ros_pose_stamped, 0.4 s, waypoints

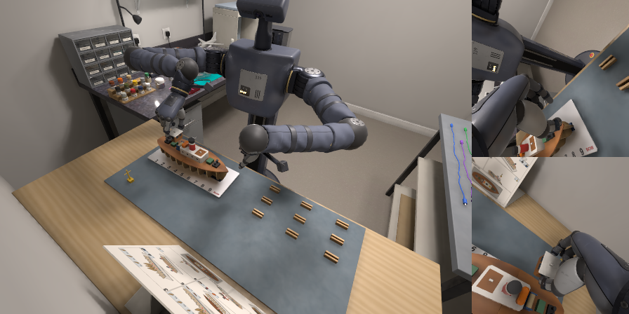R 501 -122 205, 4 0 -100, 100 -7 4, 22, tips 15 21 124, 15 71 125, 7 45 63, -10 41 57, -21 41 51. L 460 138 160, 1 -38 -93, 100 -6 3, 18, tips 15 -24 124, 15 -70 126, 7 -43 74, -10 -40 66, -22 -40 60. Base. Camera 963 327 671, -67 -30 -67, -45 89 6
right_pose: {position: {x: 0.5009, y: -0.1223, z: 0.2051}, orientation: {x: 0.732, y: 0.681, z: 0.015, w: 0.014}}
right_gripper: {position: 0.0216}
right_thumb: {thumb_x: 0.0147, thumb_y: 0.0214, thumb_z: 0.1240}
right_index: {index_x: 0.0152, index_y: 0.0712, index_z: 0.1250}
right_middle: {middle_x: 0.0066, middle_y: 0.0447, middle_z: 0.0631}
right_ring: {ring_x: -0.0100, ring_y: 0.0411, ring_z: 0.0569}
right_little: {little_x: -0.0214, little_y: 0.0407, little_z: 0.0513}
left_pose: {position: {x: 0.4600, y: 0.1381, z: 0.1605}, orientation: {x: 0.715, y: 0.673, z: -0.130, w: 0.142}}
left_gripper: {position: 0.0178}
left_thumb: {thumb_x: 0.0151, thumb_y: -0.0238, thumb_z: 0.1243}
left_index: {index_x: 0.0147, index_y: -0.0700, index_z: 0.1256}
left_middle: {middle_x: 0.0065, middle_y: -0.0431, middle_z: 0.0735}
left_ring: {ring_x: -0.0102, ring_y: -0.0405, ring_z: 0.0660}
left_little: {little_x: -0.0216, little_y: -0.0395, little_z: 0.0596}
base: {forward: 0.0000, left: 0.0000, turn_left: 0.000}

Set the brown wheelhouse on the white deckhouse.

right_pose: {position: {x: 0.4609, y: -0.0502, z: 0.1776}, orientation: {x: 0.746, y: 0.666, z: 0.013, w: 0.014}}
right_gripper: {position: 0.0066}
right_thumb: {thumb_x: 0.0168, thumb_y: 0.0354, thumb_z: 0.1210}
right_index: {index_x: 0.0168, index_y: 0.0579, index_z: 0.1221}
right_middle: {middle_x: 0.0066, middle_y: 0.0449, middle_z: 0.0627}
right_ring: {ring_x: -0.0095, ring_y: 0.0408, ring_z: 0.0574}
right_little: {little_x: -0.0207, little_y: 0.0399, little_z: 0.0517}
left_pose: {position: {x: 0.4603, y: 0.1379, z: 0.1605}, orientation: {x: 0.717, y: 0.670, z: -0.131, w: 0.142}}
left_gripper: {position: 0.0181}
left_thumb: {thumb_x: 0.0150, thumb_y: -0.0230, thumb_z: 0.1242}
left_index: {index_x: 0.0146, index_y: -0.0697, index_z: 0.1256}
left_middle: {middle_x: 0.0065, middle_y: -0.0434, middle_z: 0.0733}
left_ring: {ring_x: -0.0103, ring_y: -0.0404, ring_z: 0.0659}
left_little: {little_x: -0.0214, little_y: -0.0396, little_z: 0.0597}
base: {forward: 0.0000, left: 0.0000, turn_left: 0.001}
